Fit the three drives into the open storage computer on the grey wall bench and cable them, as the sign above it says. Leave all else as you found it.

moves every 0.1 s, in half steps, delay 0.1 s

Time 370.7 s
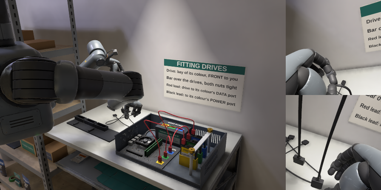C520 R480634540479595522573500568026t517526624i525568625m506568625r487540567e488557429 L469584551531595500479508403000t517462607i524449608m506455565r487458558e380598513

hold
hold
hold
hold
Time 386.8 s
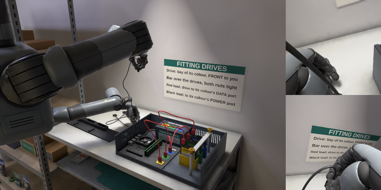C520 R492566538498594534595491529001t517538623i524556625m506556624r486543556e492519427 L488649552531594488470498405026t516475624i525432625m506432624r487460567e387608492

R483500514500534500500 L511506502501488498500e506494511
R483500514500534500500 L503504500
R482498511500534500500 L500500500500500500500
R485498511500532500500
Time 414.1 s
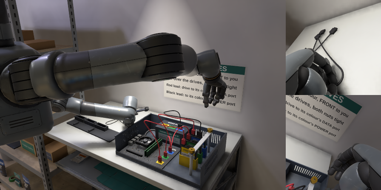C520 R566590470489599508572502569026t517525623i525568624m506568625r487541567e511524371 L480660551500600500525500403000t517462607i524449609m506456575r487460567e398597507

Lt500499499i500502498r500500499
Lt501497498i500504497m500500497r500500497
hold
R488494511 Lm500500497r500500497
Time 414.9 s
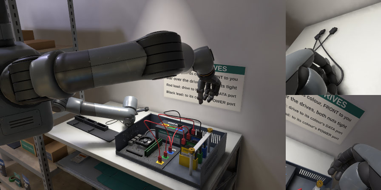C520 R560587475488599510572502569026t517525623i525568624m506568625r487541567e511522372 L480660551500600500525500403000t517462607i524449608m506456570r487460562e398597507

R421484558503500503500e498484524 L496468505501502498500m500500497
R419490560503500503500 L495456506501504496500m500500497r500499498
R421496558503500503500 L492446509501506496500e472494523
R422498560 L487436515501508496500r500499499e466490527
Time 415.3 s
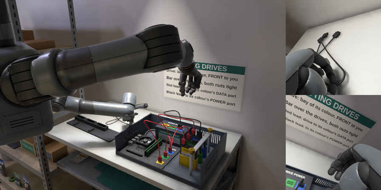C520 R543583488486598512572502569026t517525623i525568624m506568625r487541567e511520378 L479654552502600501524500403000t517462607i524450609m506456567r487459559e395597509

R422500562503500503500 L484424518501510493500m500500499r500499499e462488525
R422500562 L479418524501512493500
R421502561504500501500 L474414530502514491500
R421504561504502501500 L471414536502514491500
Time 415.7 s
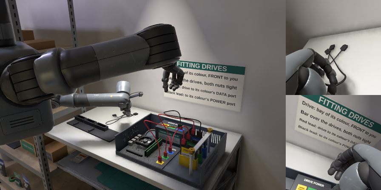C520 R527583501485598513572502569026t517525623i525568624m506568625r487541567e510520387 L476638556507600501516500401000t517462607i524450609m506456565r487458558e387595515

R422510560503502503500e489506556 L468416541502514491500
R426520561503500503500e486512559 L464418545502514491500
R432534560503500503500e485522561 L461420548502514491500
R438546557505500504500e483530559 L464424545502512491500
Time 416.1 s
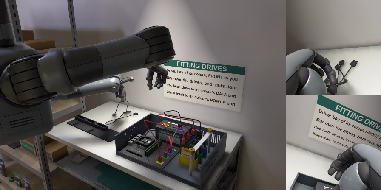C520 R510585514484597516573501568026t517525623i525568624m506568625r487541567e508522400 L469620565514599502506501400000t517462607i524450609m506456565r487458558e377591520

R442556555 L467426538502512491500
R446564551504500501500 L473430522502514491500e463476515
R448568548504500501500 L482434506502514491500
R451572545504500501500 L492442488501512493500
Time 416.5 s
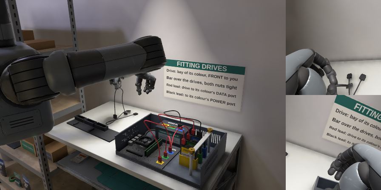C520 R497597527482597518573501568026t517525623i525568624m506568625r487541567e504530413 L462604573520598502496503400000t517462607i524450609m506456565r487458558e368586524

R453576542504502501500 L502446470501512493500
R457580537503502503500 L511450454504512493500
R460582531503500503500e464556535 L518456442504510493500
R464584527504500501500e461554533 L524464439501510493500e511502502
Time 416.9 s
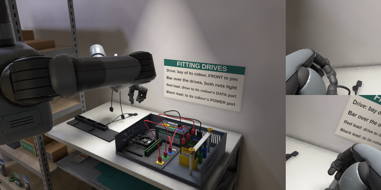C520 R487613536480596520573501568026t517525623i525568624m506568625r487541567e497543424 L462592567526596501487505401000t517462607i524450609m506456565r487458558e365585525

R465582525504500501500e458556530 L524474442500508494500e514500502
R470574522e458554524 L522480450500506497500
R477560517503500500500e463546518 L517486459500506497500
R485540511e474530512 L512488471
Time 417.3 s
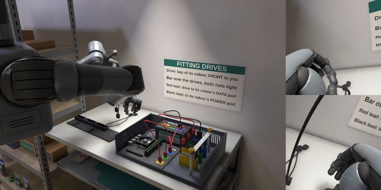C520 R479631542479595521573501568026t517525623i525568624m506568625r487541567e488554430 L467586555530595501482506402000t517462607i524450609m506456565r487458558e368585525

R492518503 L507492480501502498500
L505494488
L502498494500502500500
hold
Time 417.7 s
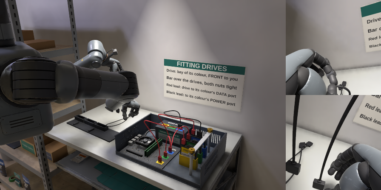C520 R477636544479595522573500568026t517525623i525568624m506568625r487541567e484558432 L469584550531595501480507402000t517462607i524450609m506456565r487458558e370585525

hold
hold
hold
hold
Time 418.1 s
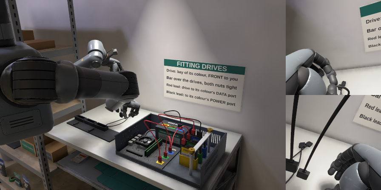C520 R477636544479595523573500568026t517525623i525568624m506568625r487541567e485558432 L469584550531595500479507403000t517462607i524450609m506456565r487458558e370585525

hold
hold
hold
hold
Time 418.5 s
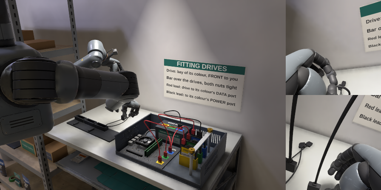C520 R477636544479595523573500568026t517525623i525568624m506568625r487541567e485558432 L469584550531595500479507403000t517462607i524450609m506456565r487458558e370585525

hold
hold
hold
hold
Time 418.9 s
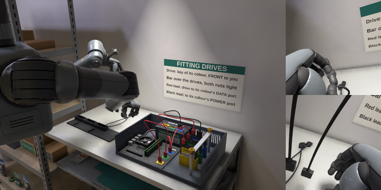C520 R477636544479595523573500568026t517525623i525568624m506568625r487541567e485558432 L469584550531595500479507403000t517462607i524450609m506456565r487458558e370585525

hold
hold
hold
hold
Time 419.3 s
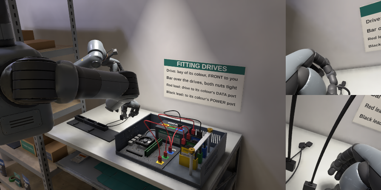C520 R477636544479595523573500568026t517525623i525568624m506568625r487541567e485558432 L469584550531595500479507403000t517462607i524450609m506456565r487458558e370585525

hold
hold
hold
hold
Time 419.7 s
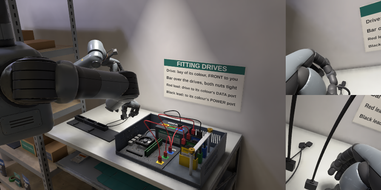C520 R477636544479595523573500568026t517525623i525568624m506568625r487541567e485558432 L469584550531595500479507403000t517462607i524450609m506456565r487458558e370585525

hold
hold
hold
hold
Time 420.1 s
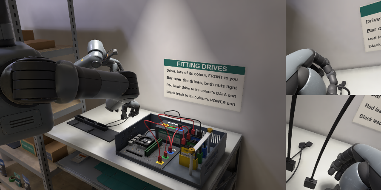C520 R477636544479595523573500568026t517525623i525568624m506568625r487541567e485558432 L469584550531595500479507403000t517462607i524450609m506456565r487458558e370585525

hold
hold
hold
hold
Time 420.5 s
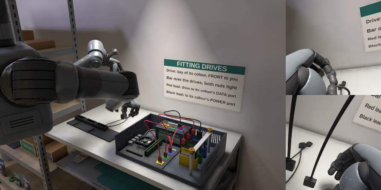C520 R477636544479595523573500568026t517525623i525568624m506568625r487541567e485558432 L469584550531595500479507403000t517462607i524450609m506456565r487458558e370585525

hold
R482506508500488503500
R465510520500476506500
R458508527499480504500
R462502528
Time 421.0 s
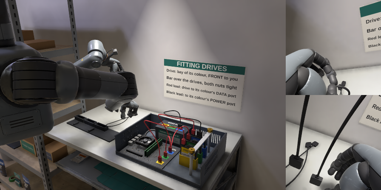C520 R473637545476595521567501574026t517525623i525568624m506568625r487541567e483559433 L469584550531595500479507403000t517462607i524450609m506456565r487458558e370585525

R476498516
R492498503
R501500498502500501500
hold
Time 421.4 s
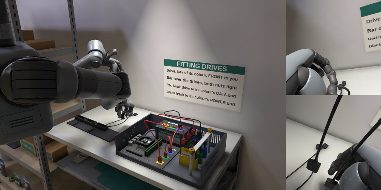C520 R468637549474595519564502576026t517525623i525568624m506568625r487541567e478559437 L469584550531595500479507403000t517462607i524450609m506456565r487458558e370585525

hold
R497498503501502498500t500502500i500498500m500497500 L499500502
R497498503500504497500t500504500i500496500m500495500
R499500502m500495500
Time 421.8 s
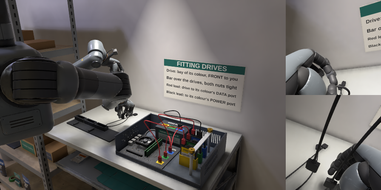C520 R468637549474594520565501576025t517526623i525567624m506568625r487541567e478560436 L469584550531595500479507403000t517462607i524450609m506456565r487458558e370585525

R500500500500502500500t500504500i500496500m500495500
Ri500496500m500495500
Rt500503500i500496500m500495500
Rt500503500i500495500m500495500
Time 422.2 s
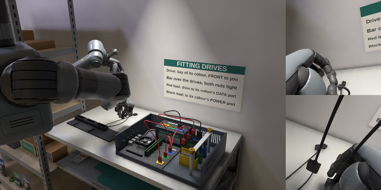C520 R468637550475595520566501575015t517530623i525563625m506561625r487541567e477560437 L469584550531595500479507403000t517462607i524450609m506456565r487458558e369585525

Rt500503500i500495500m500495500
Rt500503500i500495500m500495500
Rt500504500i500495500m500494500
Rt500499500i500495500m500499500
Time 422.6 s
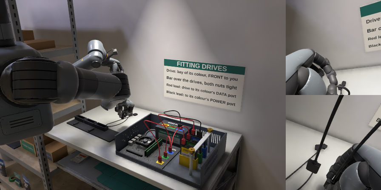C520 R468637550475595520566501575007t517533623i524557625m506555625r487541567e477560437 L469584550531595500479507403000t517462607i524450609m506456565r487458558e369585525

Rt501509497i500495498m500495497r500500499
Rt504529488i499487494m500487492r500500497
Rt507544475i498480489m500480487
R501500498t508546471i498477487m500478485r500500497
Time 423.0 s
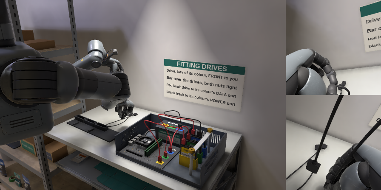C520 R468637550475595520566501575003t517534623i524554624m506553624r487541566e477560437 L469584550531595500479507403000t517462607i524450609m506456565r487458558e369585525

Ri498475487m500477485r500500497
Rt508544473r500500497
Rr500500497
Ri498474486m500476484r500500497
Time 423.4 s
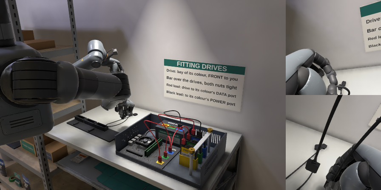C520 R468637550475595520566501575001t517537622i524555625m506554624r487541562e477560437 L469584550531595500479507403000t517462607i524450609m506456565r487458558e369585525

hold
R512490492r500501497 L500500500500504500500
R536474483501500498500e538474483 L500498500500514500500
R559458474503502497500e556462472 L500498500500524500500
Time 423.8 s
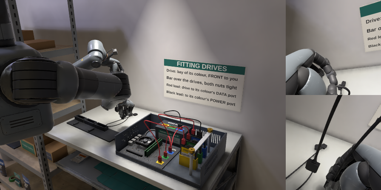C520 R469637549475595520566501575001t517536622i524555625m506553624r487541559e478560436 L469584550531595500478507403000t517462607i524450609m506456565r487458558e369585525

R571448466r500501499e564458460 L501500498500528500500
R575444465501502498500e561458457 L502500501500530500500
R575446465501502498500e554458456 L502498501500532500500
R573442465501502498500e548456460 L499500502500532500500
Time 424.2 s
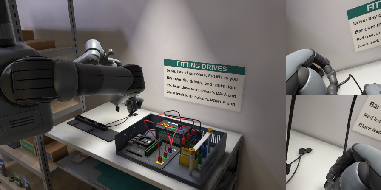C520 R483626542477595522567499574001t517536622i524555625m506553624r487542557e491551428 L469584550531595494459507409000t517462607i524450609m506456565r487458558e365585525

R568438467503502497500e542454460 L499500502500530500500
R558428473503502497500 L502500501498524499500
R542416478503502497500 L502498501498520499500
R522408487501502496500 L500498500501512498500
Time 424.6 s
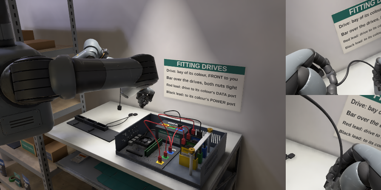C520 R498613536480595525568496573001t517536622i524555625m506553624r486542557e500541419 L469584550529595487440507420000t517462607i524450609m506456565r487458558e361583525

R503404497501502496500e507438485
R492400501503504497500e501436493 L498500499500500500500
R486400504503504497500
R486402504503502497500
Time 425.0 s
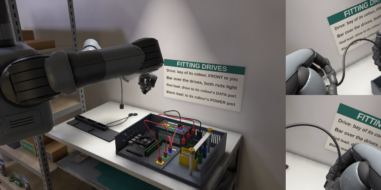C520 R500592534483595527570492571001t517536622i524555625m506553624r486542557e503529415 L469584550528595485436507423000t517462607i524450609m506456565r487458558e361583525

R487404502503502497500
R490414502503502497500e491454498
R490432502501502496500
R494456500
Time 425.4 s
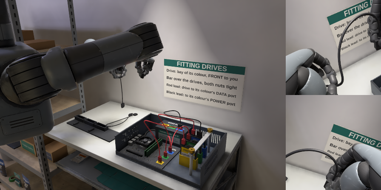C520 R498572535486595529571489570001t517536622i524555625m506553624r486542557e501519414 L469584550528595485436507423000t517462607i524450609m506456565r487458558e361583525

hold
R502498501
hold
R500500500
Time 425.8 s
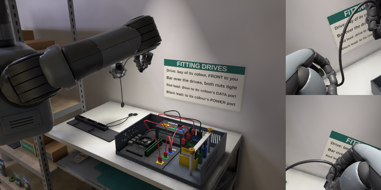C520 R497566535487595529571488569001t517536622i524555625m506553624r486542557e501516414 L469584550528595485436507423000t517462607i524450609m506456565r487458558e361583525

hold
Lt500499502i500500503m500501502
Lt499510511i501484514m500503516r500500501
Lt499531517i503461518m500489544r500501504
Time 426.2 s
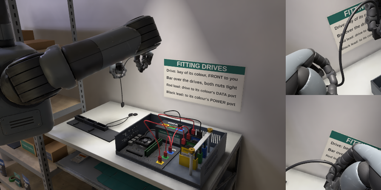C520 R497566535487595529571488569001t517536622i524555625m506553624r486542557e501516414 L469584550528595485436507423000t517462608i524449611m506456566r487458558e361583525

Lt500544513i504452511m500449556r500501505
Lt501538505m500436542r500501506
Lt501524498i502483497m500449516r500501505
Lt500511497i501491497r500501504
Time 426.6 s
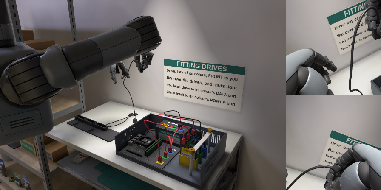C520 R497566535487595529571488569001t517536622i524555625m506553624r486542557e501516414 L469584550528595485436507423075t517501625i528403626m506418624r487459563e361583525

Lm500492499
Li500497499
Li500499500
L499506502t500490502i499509502m500504500
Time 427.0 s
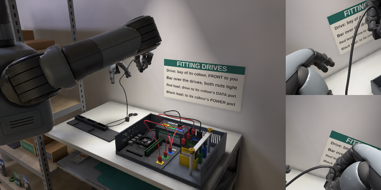C520 R497566535487595529571488569001t517536622i524555625m506553624r486542557e501516414 L469584550528595485436507423096t517512622i529394623m506394625r487460567e361583525

L498526506t500484502i499514502m500510500
L495546509499500502500t500482502i499515501m500511500
L495558509t500487501i499510500m500511500
L498562509499500502500t500488500i499509500m500512500
